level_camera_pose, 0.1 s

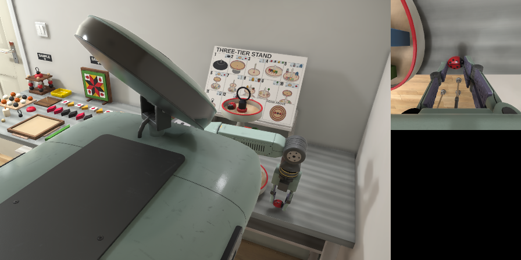R 312 765 852, -2 99 15, 89 9 -45, 35. Base. Camera 816, 1 49 87, 100 -1 0
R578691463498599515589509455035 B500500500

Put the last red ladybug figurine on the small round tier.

R578681463499599514582508444031
